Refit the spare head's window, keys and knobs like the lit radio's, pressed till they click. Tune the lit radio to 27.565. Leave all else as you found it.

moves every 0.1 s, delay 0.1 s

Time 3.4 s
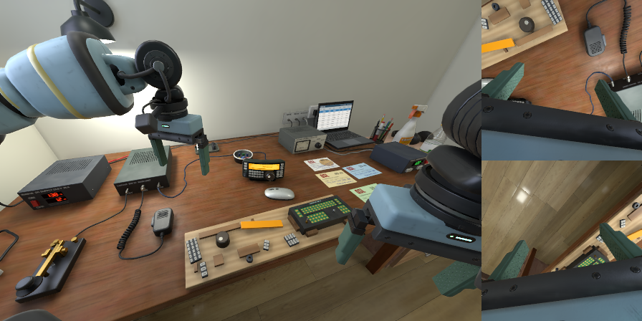C532 R553564278500600500405500532110e619523240 L465559332500600500405500532110e397519301

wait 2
B501497502
B502494504
B503492506
B504490507
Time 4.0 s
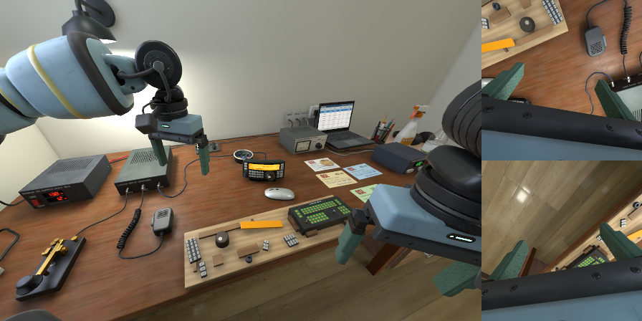C532 R553564278500600500405500532110e618523240 L465559332500600500405500532110e397519301

B505487509
B505484511
B506482513
B507479514
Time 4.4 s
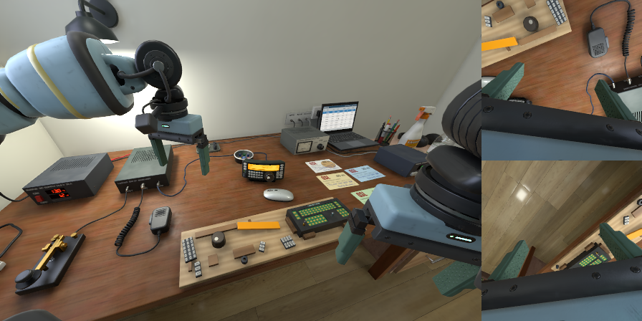C533 R553564278500600500405500532110e618523240 L465559332500600500405500532110e396519301

B508477515
B509475517
B510474519
B511472520
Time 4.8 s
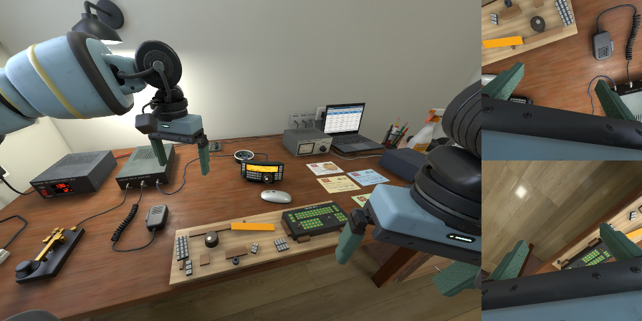C532 R553564278500600500405500532110e617523240 L465558332500600500405500532110e396519301

B512470521
B512468522
B512467523
B513465524
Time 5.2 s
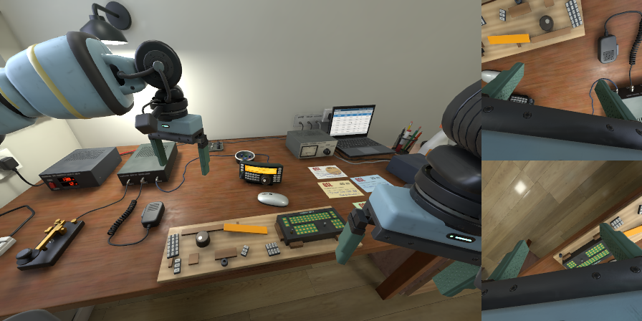C533 R553564278500600500405500532110e617523239 L465559332500600500405500532110e396519301

B513464525
B514463526
B514462527
B514461527
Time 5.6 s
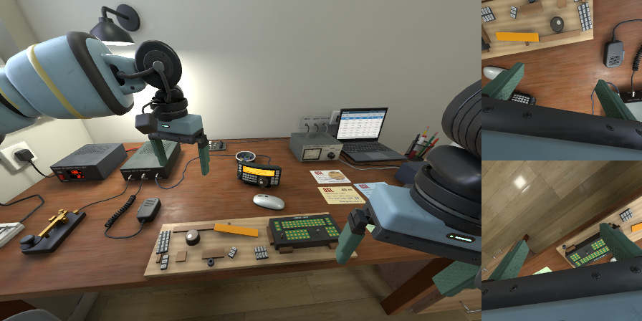C532 R553564278500600500405500532110e617523239 L465558332500600500405500532110e396519302

B514461527
B515461527
B515461528
B515461528
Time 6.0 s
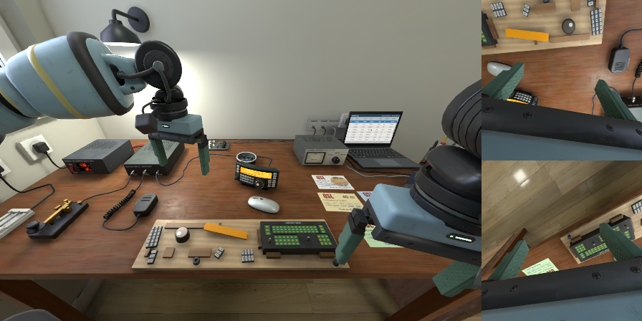C532 R553564278500600500405500532110e617523239 L465558332500600500405500532110e396519302

B515461528
B515461527
B514461526
B514462526
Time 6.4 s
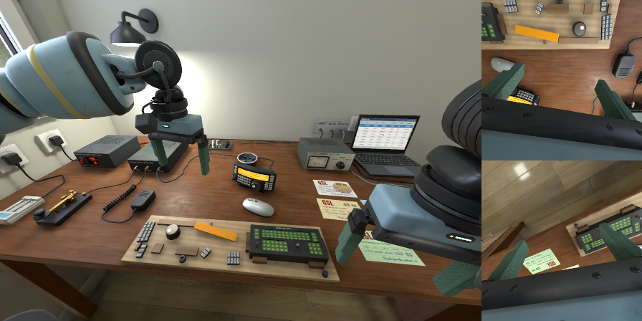C532 R553564278500600500405500532110e617523239 L465559332500600500405500532110e396519301

B514464526
B514464526
B513465524
B512467523
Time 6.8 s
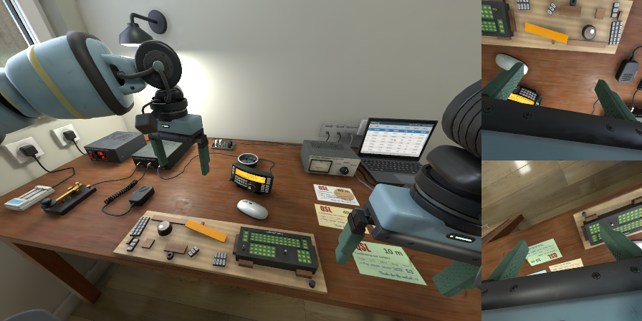C533 R553564278500600500405500532110e617523239 L465559332500600500405500532110e396519301

B511469522
B511470521
B511471520
B510473519
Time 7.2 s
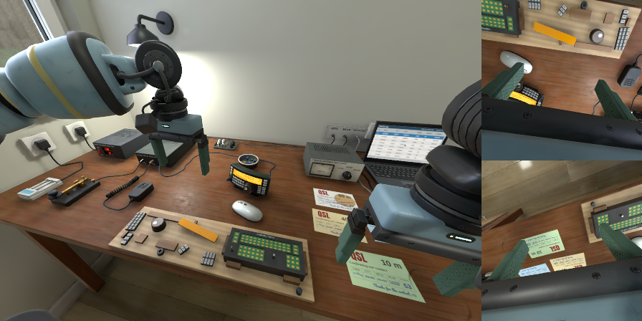C532 R553564278500600500405500532110e617523239 L465559332500600500405500532110e396519301

B509476517
B508478515
B507480514
B506482513
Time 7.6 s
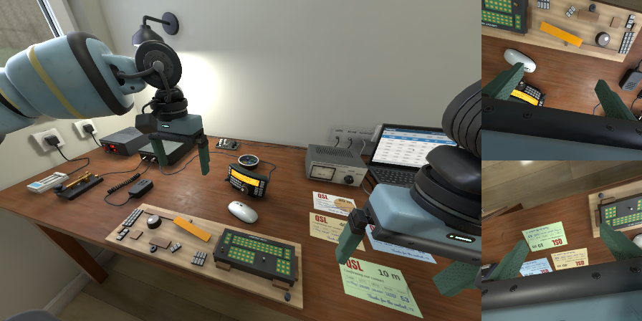C532 R553564278500600500405500532110e618523240 L465559332500600500405500532110e396519301

B506484511
B505487509
B504489507
B503492506
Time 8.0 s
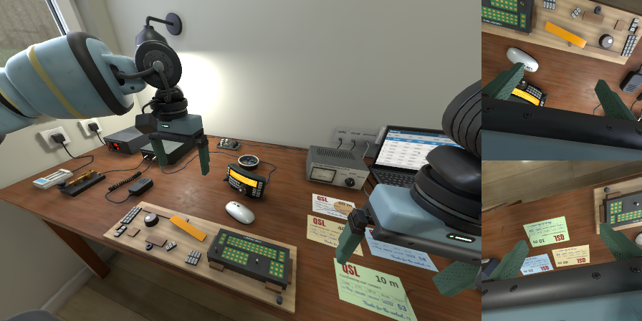C533 R553564278500600500405500532110e618523240 L465559332500600500405500532110e396519301

B502495504
hold
hold
R501500499 L499501500
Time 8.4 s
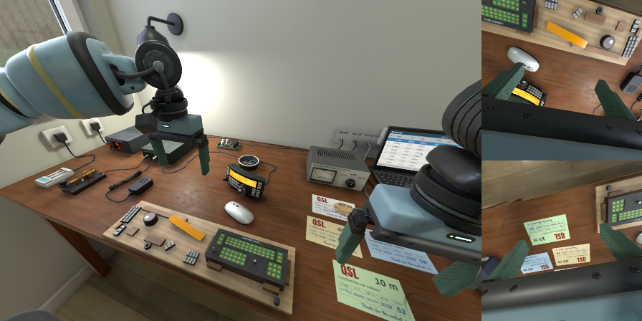C533 R553564278500600500405500532110e619523240 L465559332500600500405500532110e397519300

R512500496 L494507498500501500500
R524500493 L488515496500503500500
R536500489 L483522494500504500500
R545500485 L479526493500505500500
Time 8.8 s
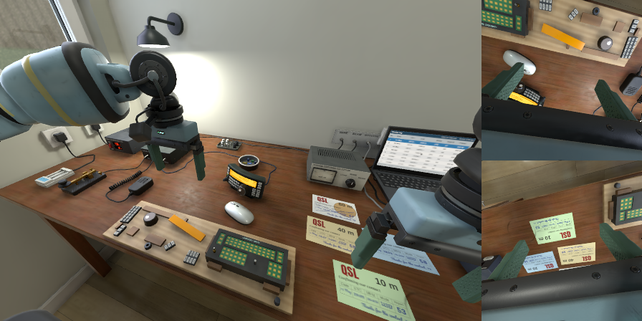C532 R560564276500600500405500532110e622525236 L461563331500600500406500535110e394521300

R551499483e526511453 L476529492500506500500
R553499483e521510453 L476530492500506500500
R550500484e517512456 L477528492500505500500
R545500486e512511462 L479525493500505500500
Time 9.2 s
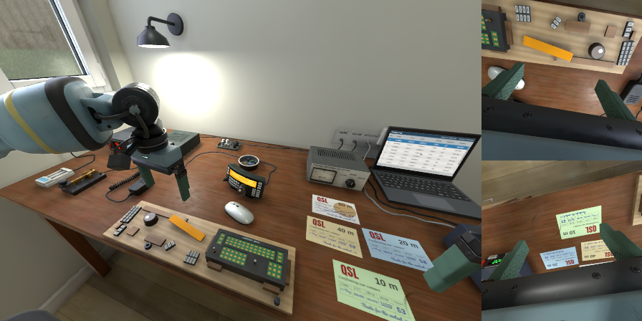C532 R582564268499600501405499532110e633530218 L451575328500600500409500542110e384529295

R536500489 L483520495500504500500
R525500492 L488515496500503500500
R513500496 L493509498
hold
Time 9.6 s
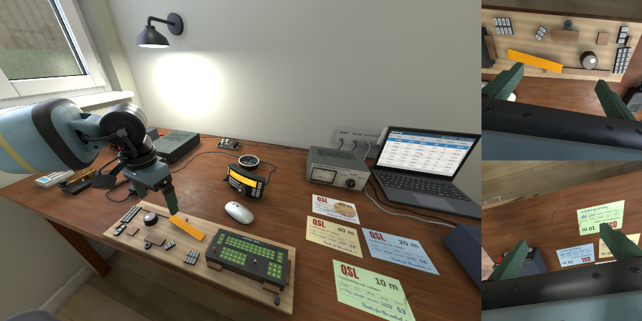C532 R596564264499600500405499532110e636534204 L445583325500600500412500547110e377534290

hold
hold
hold
L496498502500496500460
L491497504500490500460
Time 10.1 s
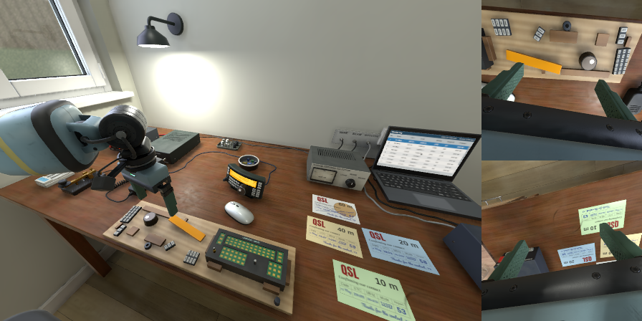C532 R596564264500600500405500532110e637534203 L444584325500600500412500547109e377534290

L487498504500480500460
L487499505500471500460e492499492
L486499505500466500462
L486499505500464500500
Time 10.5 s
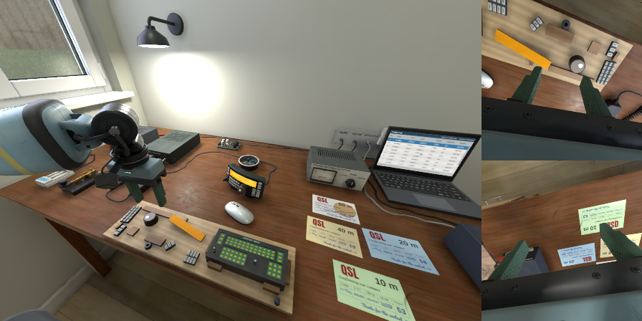C532 R596564264500600500405500532110e637535204 L439583327500600500401500515053e374535288

L485500505500464500500
L485500506500463500500
L485500506500463500500
L485500505500463500500e495499493
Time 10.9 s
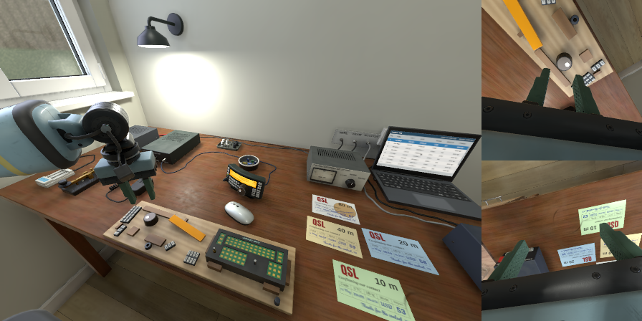C532 R596564264500600500405500532110e637534203 L433583330500600500408500460036e372536285

L485500505500463500500
L485500505500463500500
L486500505500463500500
L486501505500464500500
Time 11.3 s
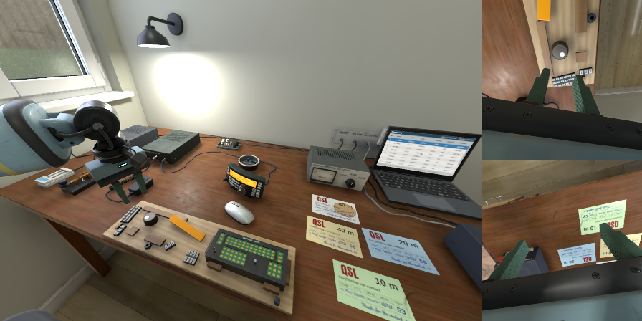C532 R596564264500600500405500532110e637534203 L426583332500600500443500418036e369537282

L485502505500464500500
L485503505501463500500
L486504505501463500500
L487506505500463500500
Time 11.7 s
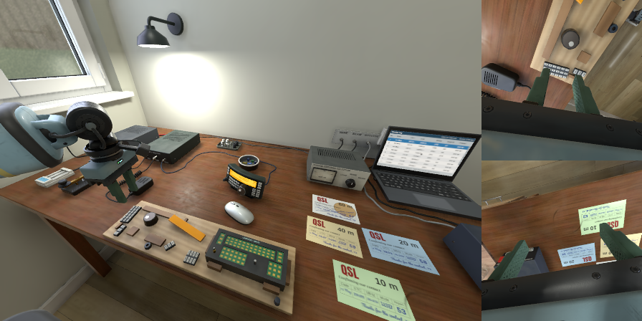C532 R596564264500600500405500532110e637534203 L420584334500600500495500400036e367539280

L488508505500464500500e497499494
L488510504500463500500
L490511504500463499500
L492514502500463500500
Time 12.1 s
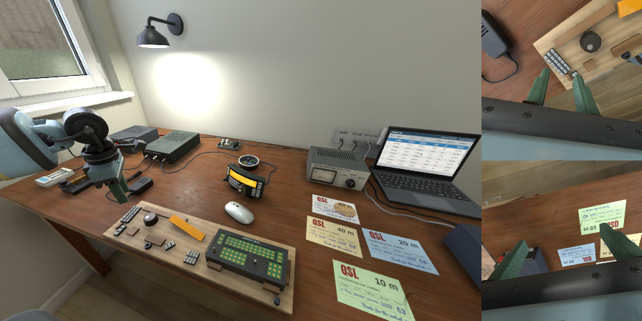C532 R596564264500600500405500532110e636534204 L415587336500600500549500413036e366539278

L495514502500463500500
L497514501500464500500
L498514501501465500500
L499514501501468500500
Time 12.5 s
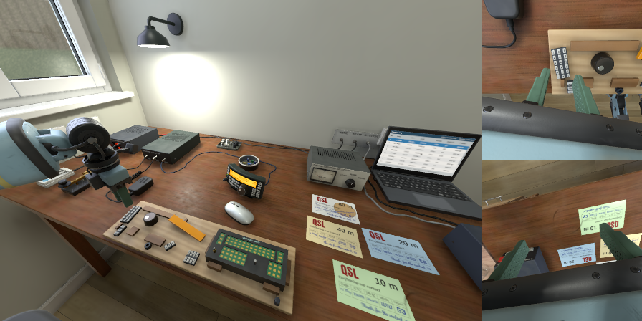C532 R596564264500600500405500532110e637534203 L412594337500600500587500451036e365541277

L500513500500476500500
L500510500500484500500
L500506500500492500500
hold
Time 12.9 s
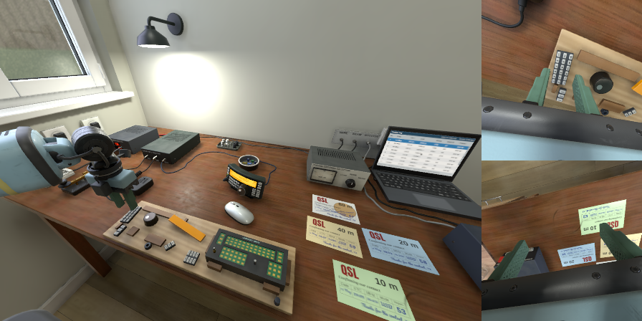C532 R596564264500600500405500532110e637534203 L412599337499600500598501482036e365543276

hold
hold
L500509499500501499500
L500518499
L499518499
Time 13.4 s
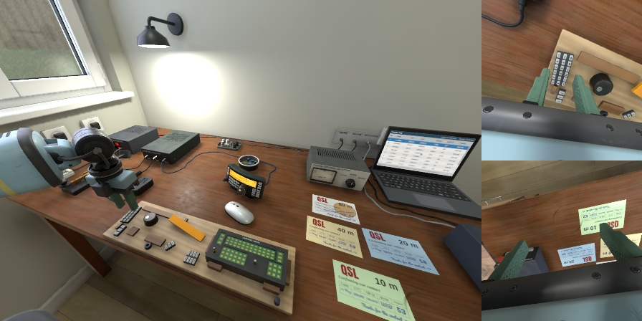C532 R596564264500600500405500532110e636534203 L412600337500600501598500482036e364543276

L500513500
L500508500
hold
hold
